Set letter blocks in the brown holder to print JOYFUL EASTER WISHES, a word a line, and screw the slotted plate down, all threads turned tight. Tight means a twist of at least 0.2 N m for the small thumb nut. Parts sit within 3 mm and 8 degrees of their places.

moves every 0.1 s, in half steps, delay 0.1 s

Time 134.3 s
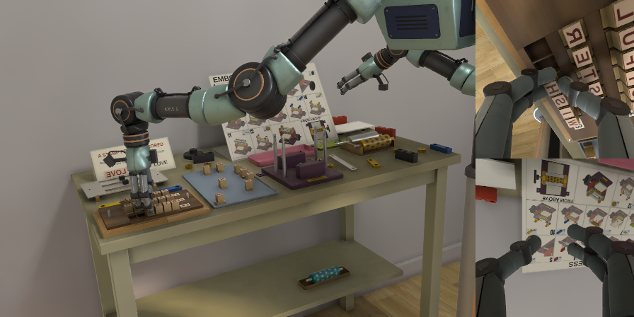C517 R586568645443558559428499431029t500476646i512522647m488522647e673561559 L439609519504600494506506600005t500512645i512494644m488486646e509540491

hold
hold
Lt500496499m500508497
L502496500t500499500m500503499
Lt500501500i500499500m500499500
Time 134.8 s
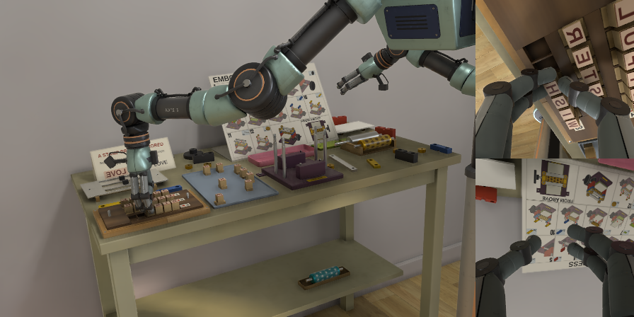C517 R586568645443558559428499431029t500476646i512522647m488522647e673561559 L439609519504600494506506600006t500512645i512494644m488486646e509540491

L502492500t500502500i500497500m500498500
L502480500t500503500i500496500m500497500
L504466500
L514460503500504500500m500498500
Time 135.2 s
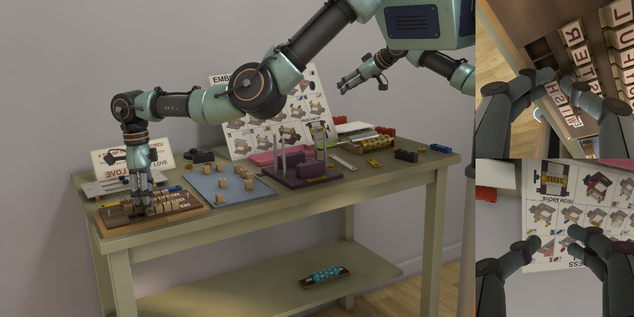C517 R586568645443558559428499431029t500476646i512522647m488522647e673561559 L439605519503600494506506600011t500515645i512490644m488483647e509540489

L530464509500512500500t500502500i500495501m500500499
L559478519502524500500t500502500i500494502m500501500
L592490532504538502500t500502500
L618496540506548502500i500496501
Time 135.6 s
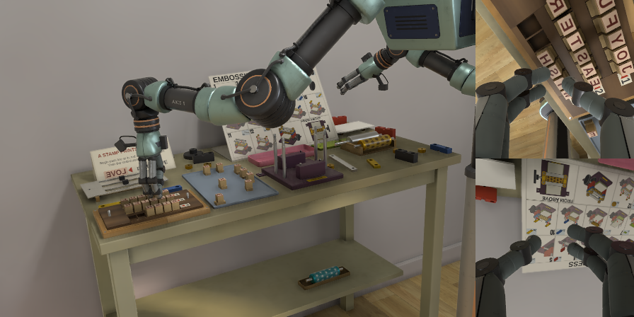C517 R586568645443558559428499431029t500476646i512522647m488522647e673561559 L451600523502600495524505597016t500517645i512485646m488483646e516545481

L626498544506552500500i500498501
L626498546506552500500t500501500
L612500543506548500500
L582508530504536498500
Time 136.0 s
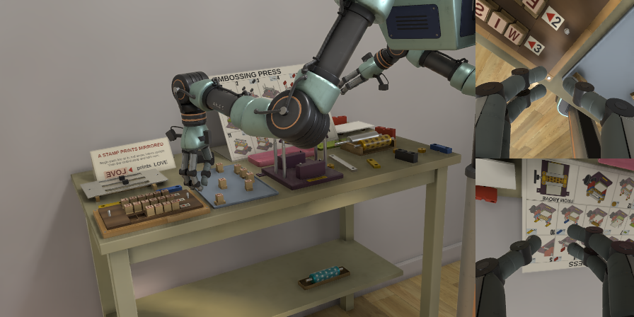C517 R586568645443558559428499431029t500476646i512522647m488522647e673561559 L477600533499600499558501582018t500518645i512483647m488483647e531554476

L547516518502520498500
L522524509
L508524500500502500500
L502514498
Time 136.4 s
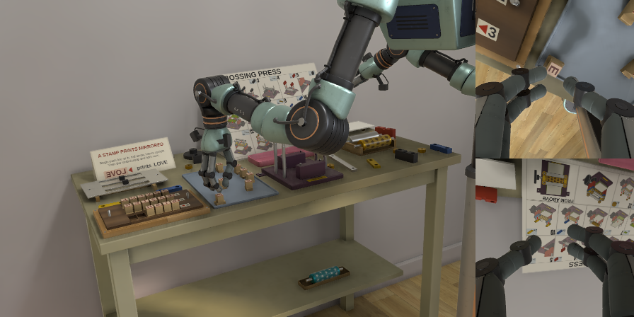C517 R586568645443558559428499431029t500476646i512522647m488522647e673561559 L483605535500600499565500576018t500518645i512483647m488483647e536557478

hold
hold
hold
L500508500502500500500
L500520500
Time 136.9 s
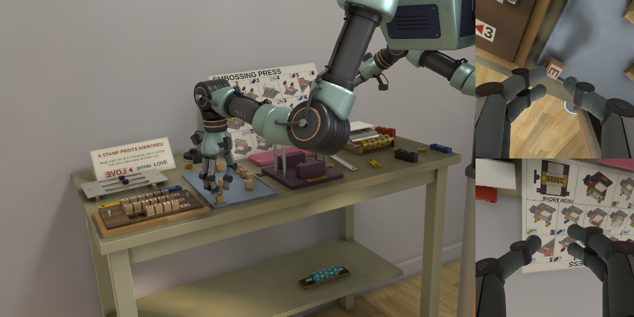C517 R586568645443558559428499431029t500476646i512522647m488522647e673561559 L483606535500600500565500576018t500518645i512483647m488483647e537557478

L500522498
L502516500
L502508500
hold
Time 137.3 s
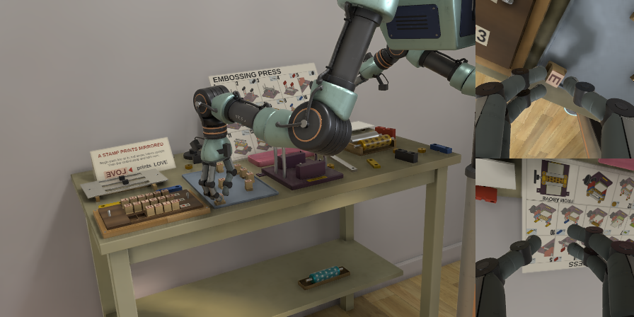C517 R586568645443558559428499431029t500476646i512522647m488522647e673561559 L483610535500600500565500576018t500518645i512483647m488483647e538558478

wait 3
Lt500496500i500504500m500504500
L502500500i500505500m500505500
L502498500t500496500i500505500m500505500
L502494500t500496500i500504500m500504500
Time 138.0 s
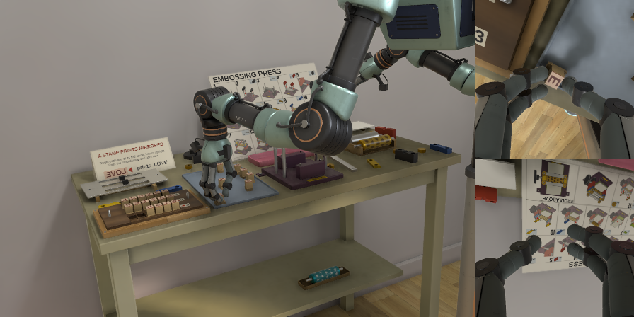C517 R586568645443558559428499431029t500476646i512522647m488522647e673561559 L483611535500600500565500576012t500516645i512486647m488486647e538558478

L502480498t500498499i500502499m500501499
L502464498t500495497i500505497m500503498
L500446498500502500500t500493497i500507497m500504498
L494436496500506500500
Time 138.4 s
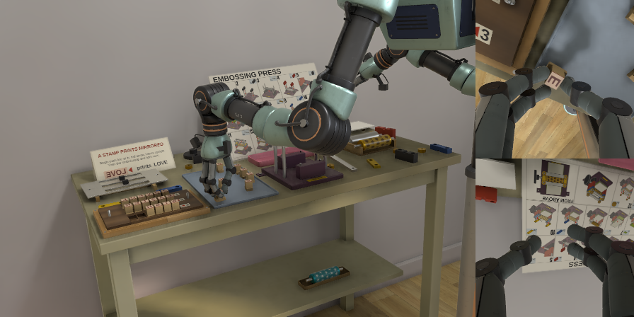C517 R586568645443558559428499431029t500476646i512522647m488522647e673561559 L483604535500600500566500575008t500514644i512487646m488490645e536557477

L475448489500524500500m500503499
L453472478498546502500t500494498i500508497
L426490466498568504500i500509497m500502499
L406498456500588504500
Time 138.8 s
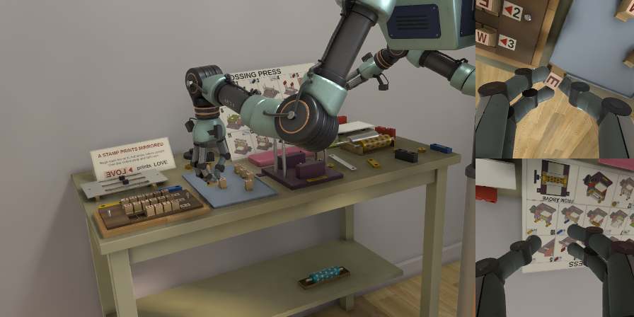C517 R586568645443558559428499431029t500476646i512522647m488522647e673561559 L475597532499600500582501558006t500513644i512486647m488493644e527551474

L402498455500592504500
L408498458500588506500
L408496458502586506500
L412496460502584506500
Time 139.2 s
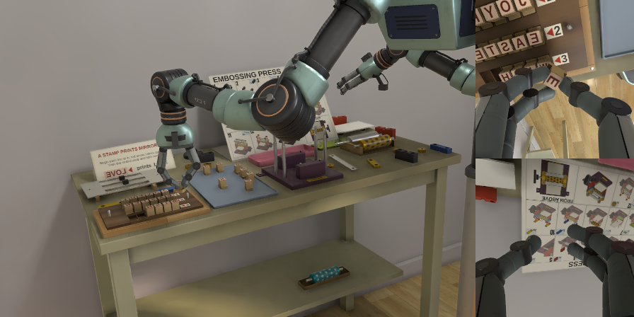C517 R586568645443558559428499431029t500476646i512522647m488522647e673561559 L454597523497600502600504495006t500513644i512486647m488494644e517543472

L418498462502580506500
L434504469502564504500
L453508478502546502500
L477514489500526502500
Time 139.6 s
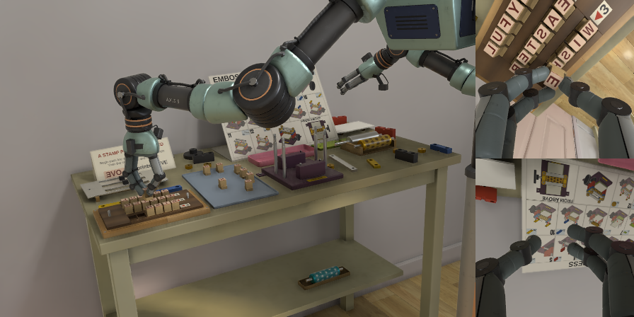C517 R586568645443558559428499431029t500476646i512522647m488522647e673561559 L437598516496600506584506447005t500513644i512486647m488494644e510538476

L494518496
L504512500500502502500
hold
hold
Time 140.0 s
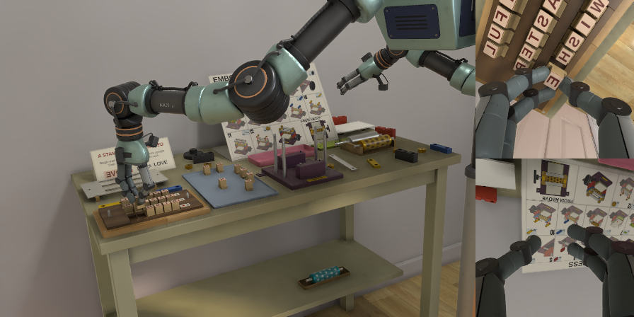C517 R586568645443558559428499431029t500476646i512522647m488522647e673561559 L435601515496600507580507440005t500513644i512486647m488494644e510538477

hold
hold
L502506500500500498500
L502516502500500496500
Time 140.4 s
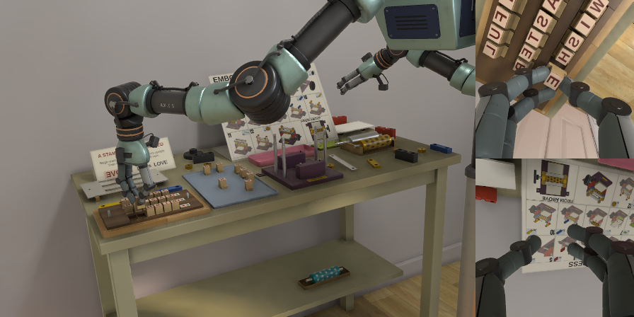C517 R586568645443558559428499431029t500476646i512522647m488522647e673561559 L435602515497600507580507440005t500513644i512486647m488494644e509538478

L502520502
L502520502
L502516500
L504512500
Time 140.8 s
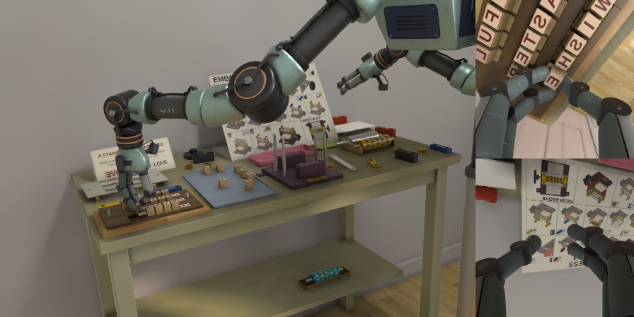C517 R586568645443558559428499431029t500476646i512522647m488522647e673561559 L435606515498600507580506440005t500513644i512486647m488494644e509539481

L504510500
L502510500
hold
hold
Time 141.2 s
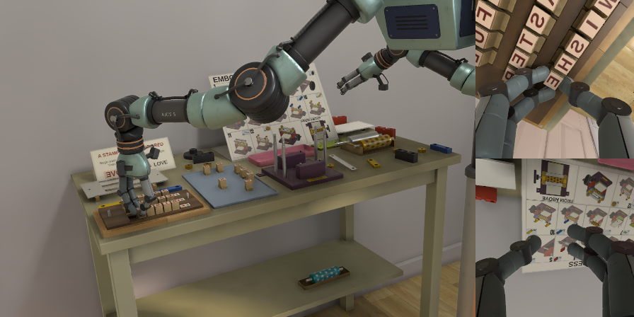C517 R586568645443558559428499431029t500476646i512522647m488522647e673561559 L435609515498600507580506440005t500513644i512486647m488494644e509539482

hold
hold
Lt500496499i500507497
L504494500t500499500i500503499
Lt500501500i500499500m500499500
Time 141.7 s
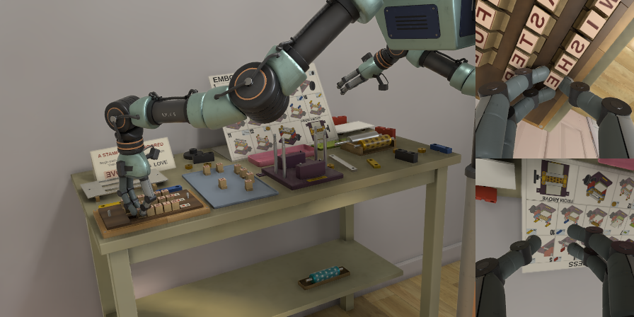C517 R586568645443558559428499431029t500476646i512522647m488522647e673561559 L435609515498600507580506440006t500513645i512486647m488494644e510539482

L502492500t500502500i500498500m500497500
L502482500t500503499i500497500m500496500
L504470502
L518462509500508500500i500498500
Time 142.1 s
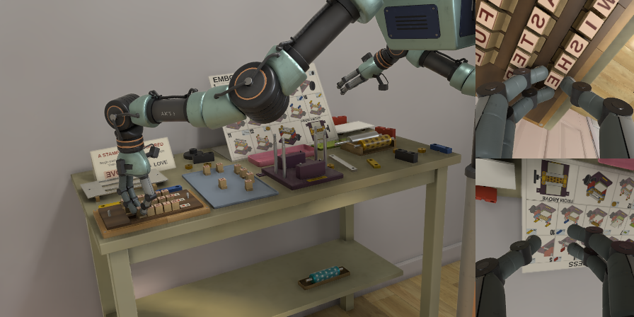C517 R586568645443558559428499431029t500476646i512522647m488522647e673561559 L435605515498600507580506440012t500516644i512484647m488491644e509539480

L537460520500516500500t500501501m500495502
L564474537498530500500t500501501m500494502
L587490552498542498500t500501501m500494502
L603498565498550498500
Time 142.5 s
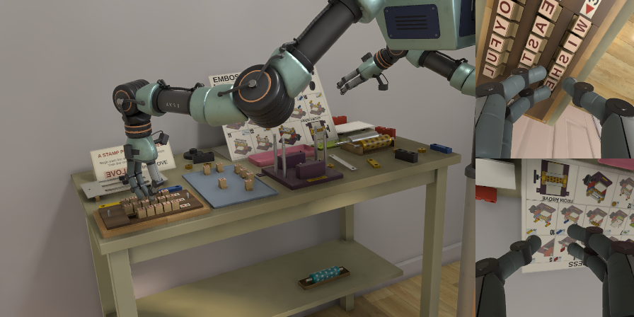C517 R586568645443558559428499431029t500476646i512522647m488522647e673561559 L445600521499600506569505428016t500517645i512482647m488486645e515543476

L607496569496554500500
L609498569496554500500
L612498571498554500500t500501500
L609498569498554500500
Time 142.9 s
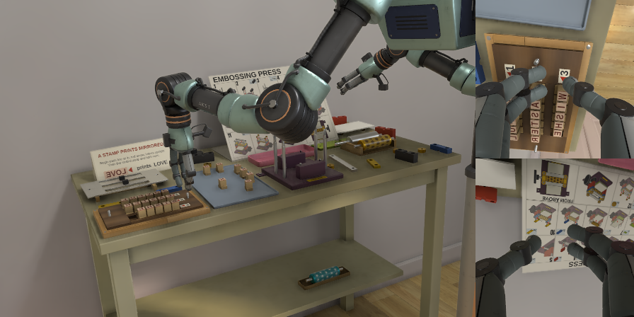C517 R586568645443558559427499431029t500476646i512522647m488522647e673561559 L468600536500600504535503406017t500517645i512482647m488484646e527553481

L607498567496554500500
L605498565496552500500
L603500565498550500500m500499500
L585508554498542500500
